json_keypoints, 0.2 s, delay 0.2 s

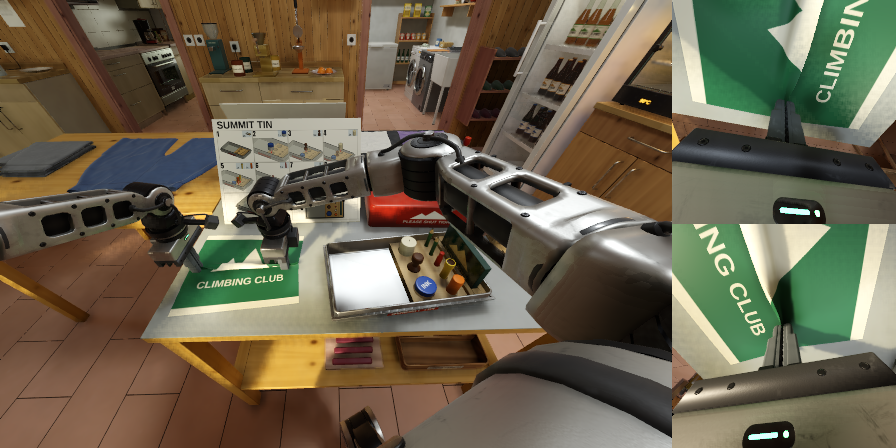R 486 -59 13, 0 0 -100, 92 -39 0, 2. L 569 147 13, 0 0 -100, -92 39 0, 2. Base. Head -24 43. Camera 115 -34 474, 67 -30 -68, -41 -91 0
{"right": {"points": [486.1, -58.4, 133.1, 476.2, -54.5, 13.0, 496.4, -63.0, 13.1]}, "left": {"points": [568.4, 146.8, 133.1, 558.8, 151.1, 13.0, 578.8, 142.6, 13.1]}, "base": [0.0, 0.0, 0.000], "head": [-0.424, 0.750]}

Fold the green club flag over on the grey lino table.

{"right": {"points": [490.5, -61.0, 179.3, 481.4, -57.5, 59.3, 499.9, -65.3, 59.3]}, "left": {"points": [572.4, 144.9, 169.7, 563.3, 148.9, 49.7, 581.8, 141.1, 49.7]}}
